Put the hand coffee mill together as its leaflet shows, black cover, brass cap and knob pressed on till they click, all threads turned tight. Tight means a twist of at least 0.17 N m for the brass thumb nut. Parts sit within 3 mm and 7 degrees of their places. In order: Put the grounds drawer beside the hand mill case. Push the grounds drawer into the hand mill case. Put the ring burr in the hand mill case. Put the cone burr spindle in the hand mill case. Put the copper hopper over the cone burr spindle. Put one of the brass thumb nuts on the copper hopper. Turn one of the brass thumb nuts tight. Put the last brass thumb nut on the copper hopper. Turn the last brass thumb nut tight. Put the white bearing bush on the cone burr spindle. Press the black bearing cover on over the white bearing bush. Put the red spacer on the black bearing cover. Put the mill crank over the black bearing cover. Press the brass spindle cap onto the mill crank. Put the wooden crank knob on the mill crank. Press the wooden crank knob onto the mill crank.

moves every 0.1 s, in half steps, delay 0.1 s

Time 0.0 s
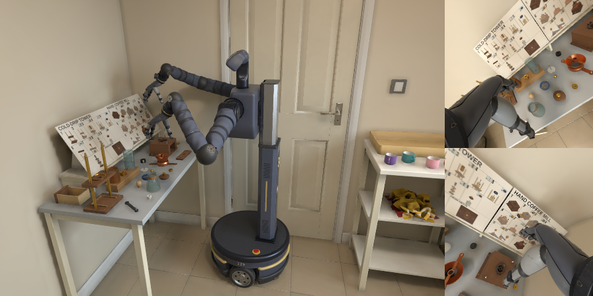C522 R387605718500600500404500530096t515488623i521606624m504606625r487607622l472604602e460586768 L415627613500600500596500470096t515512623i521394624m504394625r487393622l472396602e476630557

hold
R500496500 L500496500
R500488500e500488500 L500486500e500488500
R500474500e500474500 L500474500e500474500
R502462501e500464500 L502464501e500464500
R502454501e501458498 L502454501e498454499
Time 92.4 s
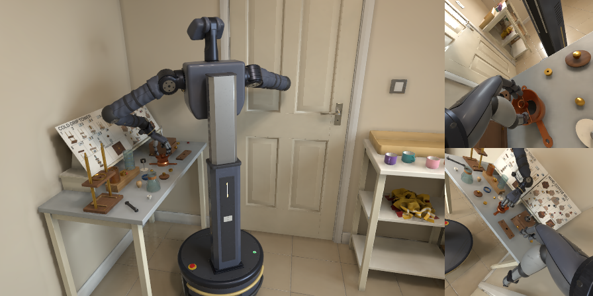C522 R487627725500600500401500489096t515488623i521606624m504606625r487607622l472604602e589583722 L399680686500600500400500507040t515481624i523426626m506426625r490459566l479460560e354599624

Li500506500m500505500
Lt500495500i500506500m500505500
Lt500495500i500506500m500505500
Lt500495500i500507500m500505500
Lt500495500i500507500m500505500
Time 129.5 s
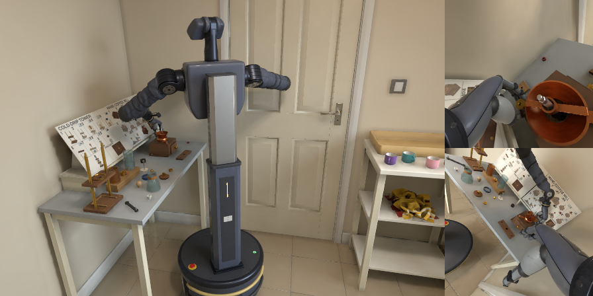C522 R487627725500600500401500489096t515488623i521606624m504606625r487607622l472604602e589583722 L381672754502600498459499409015t510470624i527442626m510437625r490458562l479459556e363608657

Lt498503500i504500500m501496500
Lt499504500i504498500m500495500
Lt502504500i501497500m497497500
Lt507503500i497494500m493500500
Lt512501500i492492500m490504500
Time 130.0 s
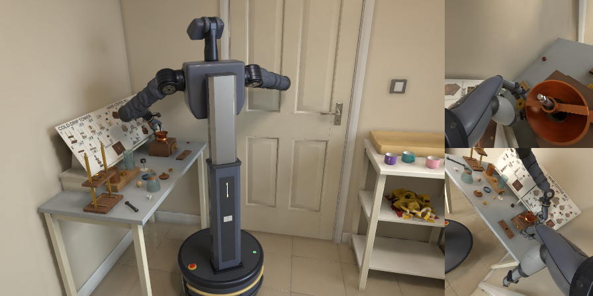C522 R487627725500600500401500489096t515488623i521606624m504606625r487607622l472604602e589583722 L381672755502600498459499409023t508474624i531441626m510432625r490458562l479459556e363608657

Lt512499500i491493500m490506500
Lt507496500i493497500m495506500
Lt502491499i496504499m500507499
Lt498486497i497509498m503508497
Lt497486497i498510498m504508498
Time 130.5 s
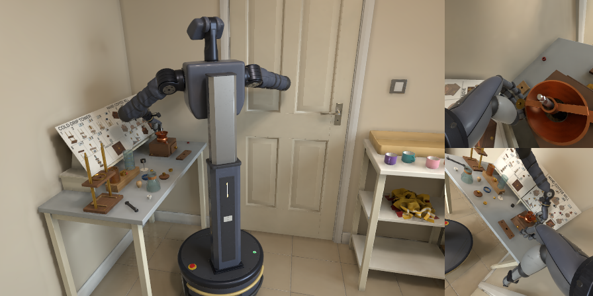C522 R487627725500600500401500489096t515488623i521606624m504606625r487607622l472604602e589583722 L381672754502600498459499409016t521470624i521436625m500441624r490458562l479459556e363608657

L500500500t495490498i500509498m503504499
Lt495490497i501509498
Lt494489497i502510498m503503498
Li502510498m503503498
Lt494487496i502511497m504503497
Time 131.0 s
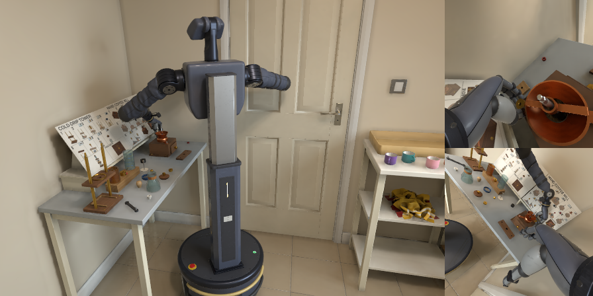C522 R487627725500600500401500489096t515488623i521606624m504606625r487607622l472604602e589583722 L381672755502600498460499409016t517470624i522438626m504440625r490458562l479459556e363608657

Lt495486496i501511497m504503497
Lt495486496i500511497m504504497
Li499511498m502505498
Lt499485496
Lt499502500i503501500m501497500
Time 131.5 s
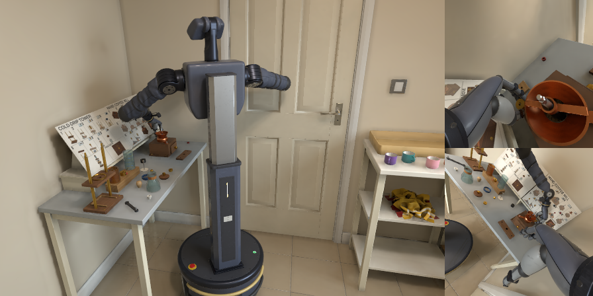C522 R487627725500600500401500489096t515488623i521606624m504606625r487607622l472604602e589583722 L381672754502600498459499409015t508470624i528443626m511437625r490458562l479459556e363608657

Lt499504500i504498500m501495500
Lt500504501i503497500m499495500
Lt505504500i499495500m495498500
Lt510502500i494493500m490503500
Lt513500500i491492500m489506500
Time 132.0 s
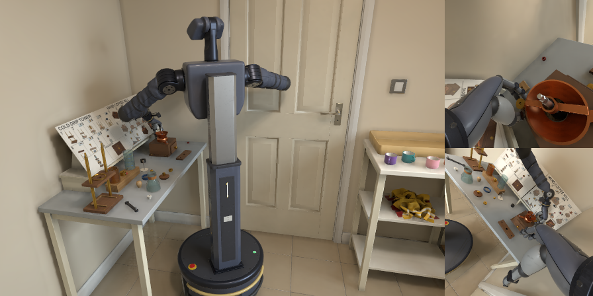C522 R487627725500600500401500489096t515488623i521606624m504606625r487607622l472604602e589583722 L381672754502600498459499409024t510474624i530439626m508432625r490458562l479459556e363608657

Lt510498500i492495500m493506500
Lt504493499i495501499m498506499
Lt499488498i497508498m503508498
Lt497485497i498511498m504509498
Lt495489498i499510498m503505499
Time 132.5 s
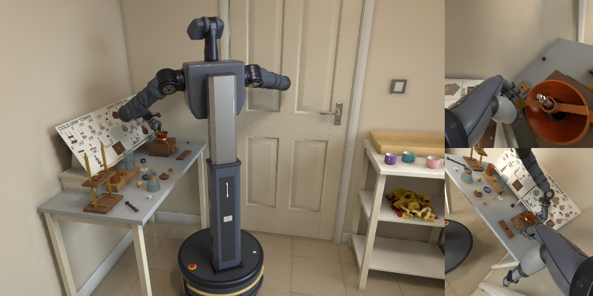C522 R487627725500600500401500489096t515488623i521606624m504606625r487607622l472604602e589583722 L381672754502600498459499409015t520469624i520436625m501442624r490458562l479459556e363608657

Lt495490497i500509498
Lt494489497i501510498m503503498
Li502510498m503503498
Lt494488496i502510497m504503497
Lt494487496i502511497m504503498
